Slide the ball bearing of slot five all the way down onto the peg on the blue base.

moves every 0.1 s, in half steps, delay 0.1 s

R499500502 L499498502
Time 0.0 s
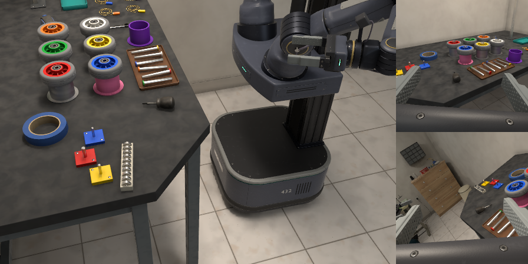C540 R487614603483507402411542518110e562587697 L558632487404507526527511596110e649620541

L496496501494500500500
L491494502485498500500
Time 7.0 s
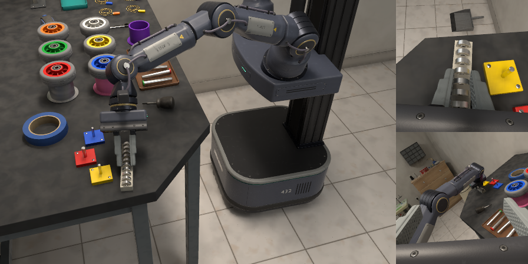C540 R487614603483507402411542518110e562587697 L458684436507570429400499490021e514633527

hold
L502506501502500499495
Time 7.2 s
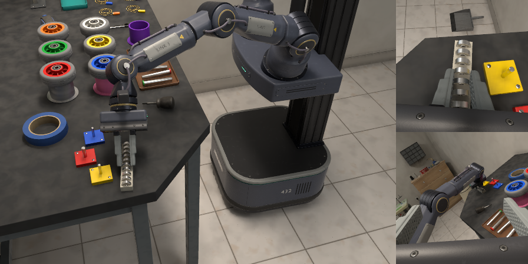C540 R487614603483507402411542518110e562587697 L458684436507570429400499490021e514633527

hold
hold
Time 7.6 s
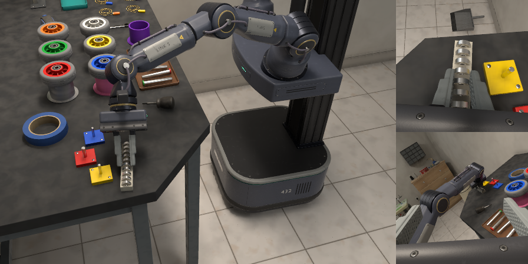C540 R486614603483507402411542518110e562587697 L458683436507570429400500490020e514633526

L502482501
L502476501499500502505
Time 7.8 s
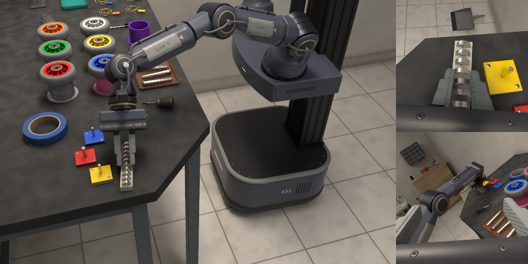C540 R486614603483507402411543518110e562587697 L458683436507571430400500490020e514633526

L502478501
L501482502
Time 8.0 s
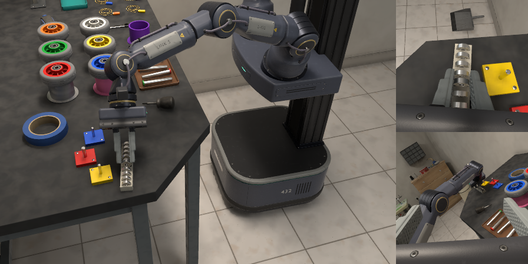C540 R486614603483507402411542518110e562587697 L458680436507571429400499490020e515632526

hold
hold
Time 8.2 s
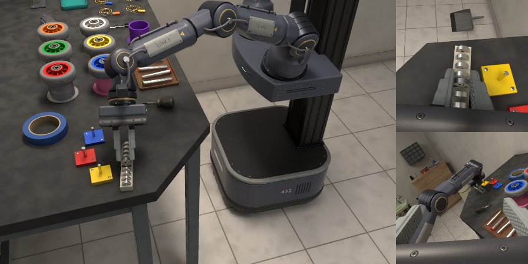C540 R487614603483507402411542518110e562587697 L458679436507571429400499490020e515632526

L502498501
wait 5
L503496503
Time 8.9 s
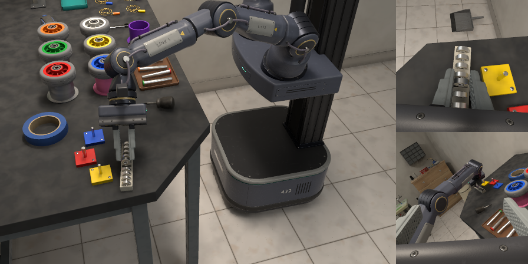C540 R486614603483507402411542518110e562587697 L458679436507571429400499490020e515632526

hold
hold
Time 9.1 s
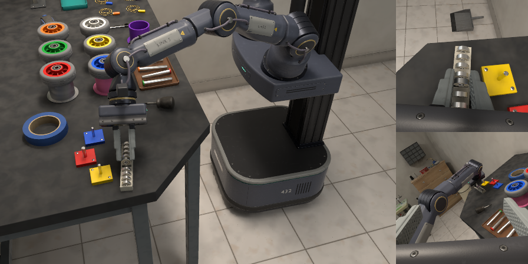C540 R486614603483507402411542518110e562587697 L458679436507571429400499490020e515631526

hold
L502500494
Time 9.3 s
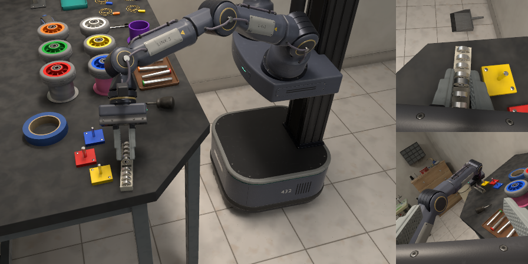C540 R487614603483507402411542518110e562587697 L458679436507571429400499490020e515631527

L503502490
L504506493
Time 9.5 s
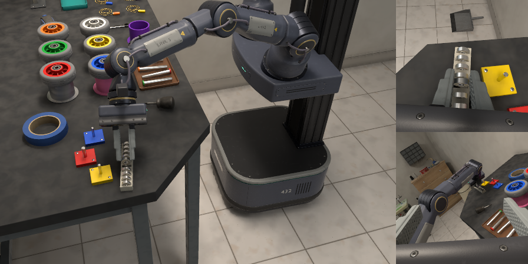C540 R487614603483507402411542518110e562587697 L458679435507571429400499490020e515632526

L503506497500500500510
L502502499500500500505
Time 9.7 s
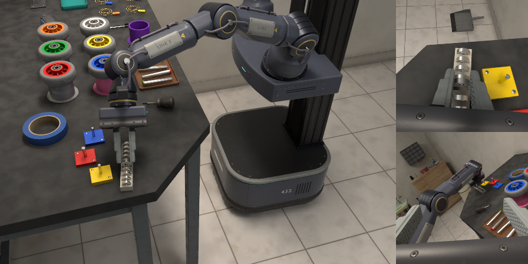C540 R486614603483507402411542518110e562587697 L458680434507571429400500490020e515633525

hold
hold
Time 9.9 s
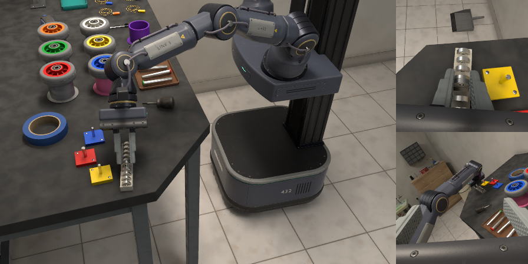C540 R486614603483507402411542518110e562587697 L458680434507571430400500490020e515633525

hold
hold
hold
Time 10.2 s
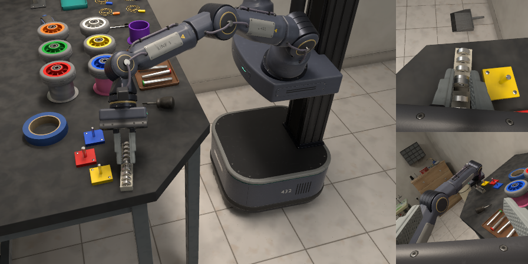C540 R487614603483507402411542518110e562587697 L458680434507571430400500490025e515633525

hold
L501500502
